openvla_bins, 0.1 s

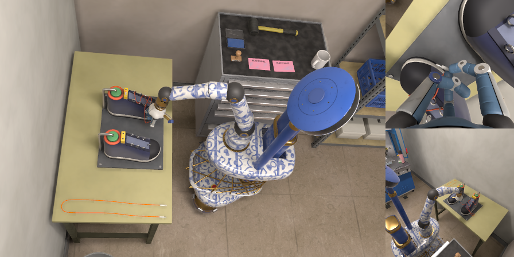R -217 -37 2062, -35 50 79, -86 15 -48, 13, tips 0 28 100, 8 2 135, -8 1 135. Base. Camera 1962, 17 -43 -89

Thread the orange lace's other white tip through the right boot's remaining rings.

127 121 117 135 103 103 0 128 128 128 128 128 128 128 128 128 128 128 128
